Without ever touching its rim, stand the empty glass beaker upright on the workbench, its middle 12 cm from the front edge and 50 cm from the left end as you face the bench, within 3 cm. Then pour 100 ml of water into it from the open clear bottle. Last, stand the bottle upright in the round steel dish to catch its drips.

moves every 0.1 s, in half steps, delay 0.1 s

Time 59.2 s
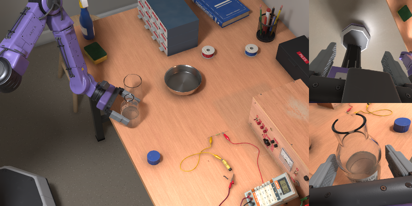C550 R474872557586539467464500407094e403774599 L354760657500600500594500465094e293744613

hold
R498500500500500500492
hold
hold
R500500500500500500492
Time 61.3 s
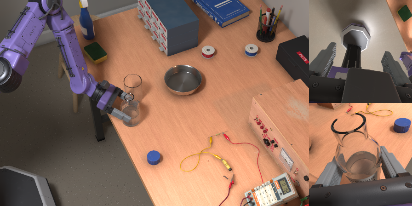C550 R474871557586540467464500407071e403773599 L354760657500600500594500465094e293744613

R486454502486500504500
R480452504478500506500
R472454507470500511500
R470458507464500513500e460466495
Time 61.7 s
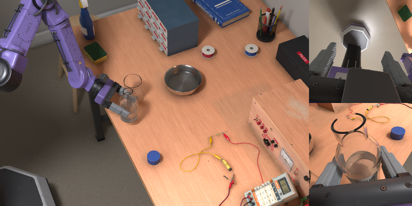C550 R472864557585539464464492407071e398766598 L354760657500600500594500465094e293744613

R470466507464500513500e468470495
R474472506468500511500
R480478504476500508500
R486486502484500506500
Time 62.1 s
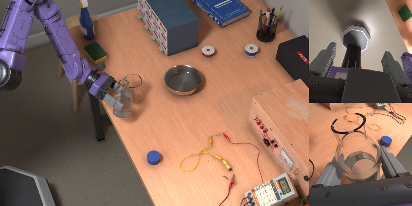C550 R467858558582537456466470411071e392760597 L354760657500600500594500465094e293743613

R492490502
hold
hold
hold
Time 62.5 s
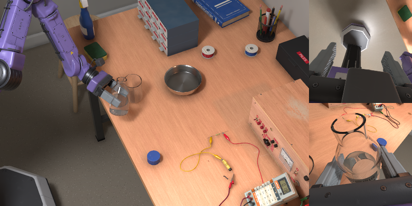C550 R465856559581537454467463413071e390759596 L354760657500600500594500465094e293743613

R498498500490500502500
R498496500480500506500
R498496500470500511500
R500496500464500513500
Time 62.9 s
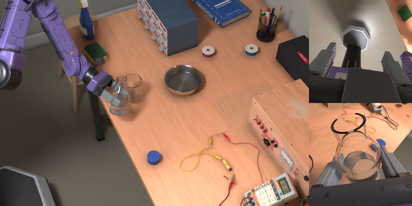C550 R465856559580536452468458415071e390759596 L354760657500600500594500465094e293743613

R500494502462500513500
R502494504460500515500
R502492506460500515500
R502492508460500515500e518512500
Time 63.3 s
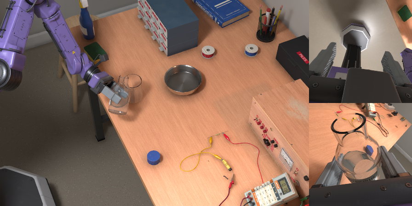C550 R466855559577531444472437427071e392761597 L354760657500600500594500465094e293743613

R502492510462500513500e518512502
R502492512462500513500
R502492512460500515500
R502492512460500515500
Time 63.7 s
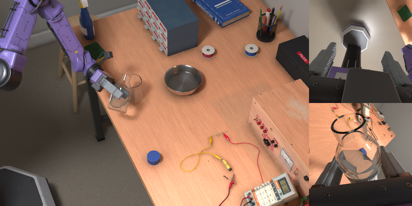C550 R466854561575523438479419445071e395763597 L354760657500600500594500465094e293743613

R504490512460500515500
R504490512460500515500
R504490514460498515500
R504492514462498513500
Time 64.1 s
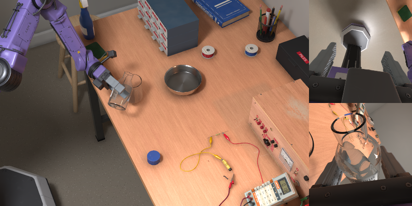C550 R467853563573514433488407467071e397767599 L354760657500600500594500465094e293743613

R504492512466500511500
R502492506472500509500
R500494502480500506500
R498494500486500504500
